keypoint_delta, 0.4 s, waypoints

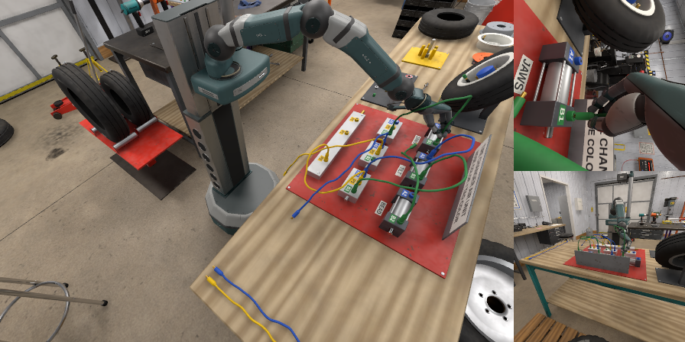R 606 609 613, 32 76 -57, 94 -17 30, 0, tips 14 41 124, 25 60 127, 7 49 124. Base. Camera 1570, -7 78 62, 100 8 0

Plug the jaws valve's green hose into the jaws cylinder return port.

R500518501499500500499500500t502514495i497489497m499495498 B500500500
